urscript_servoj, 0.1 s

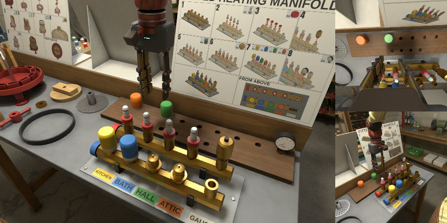R joints 19 18 34 86 0 42 -4, 577 -191 1012, -1 0 -100, -27 -96 0, 46. Torso joints 325. Base. Camera 86 -332 1322, 78 17 -60, 21 -98 -2
servoj([0.3366, 0.3119, 0.5997, 1.5001, -0.0033, 0.7375, -0.0639])
rq_move(166)
set_torso([0.325])
set_base([0.000, 0.000, 0.0000])

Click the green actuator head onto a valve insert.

servoj([0.3241, 0.4513, 0.5713, 1.3659, -0.0007, 0.7485, -0.0536])
set_base([0.000, 0.000, 0.0001])
